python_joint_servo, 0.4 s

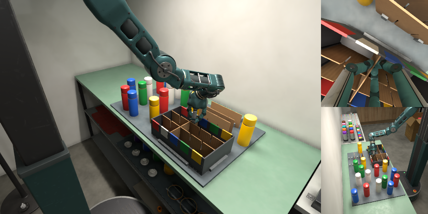R joints 17 31 43 40 -90 67, 504 -52 101, 0 5 -100, 0 -100 -5, 0, tips 0 -10 153, 6 3 150, -6 3 151. Torso joints 835. Base. Camera -94 -522 632, 54 66 -52, 78 -63 0
arm.servo_j([0.305, 0.535, 0.757, 0.704, -1.568, 1.162])
arm.gripper.move(0.000)
arm.move_thumb(0.000, -0.010, 0.153)
arm.move_index(0.006, 0.003, 0.150)
arm.move_middle(-0.006, 0.003, 0.151)
torso.move(0.835)
base.move(0.000, 0.000, 0.000)

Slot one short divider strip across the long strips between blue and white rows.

arm.servo_j([0.306, 0.534, 0.755, 0.706, -1.561, 1.166])
arm.move_thumb(0.000, -0.003, 0.150)
arm.move_index(0.000, -0.001, 0.146)
arm.move_middle(0.001, -0.001, 0.147)
